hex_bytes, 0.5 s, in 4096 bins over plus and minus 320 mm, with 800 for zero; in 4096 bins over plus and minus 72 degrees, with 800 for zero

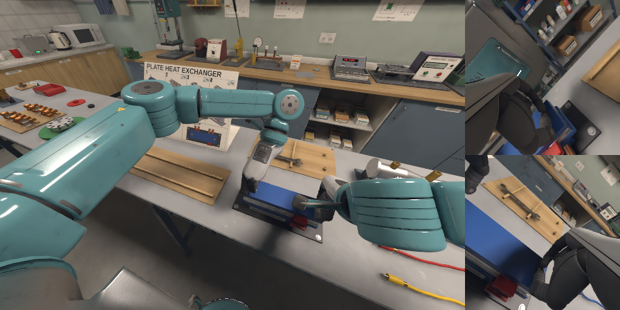R 210 361 184, -1 100 0, 45 0 89, 2, tips 18 34 106, 18 58 108, 6 45 63. L 53 362 246, 0 100 -2, 49 1 87, 2, tips 18 -34 106, 19 -57 108, 6 -45 63. Base. Head 22 44. Camera 438, 0 69 72, 100 0 0

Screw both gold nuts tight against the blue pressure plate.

7FF8028007FC7FD845FEA8008008007FE8098088008008008008017FF7FB80B84BFE68038078098017F7808800800800800800800800800
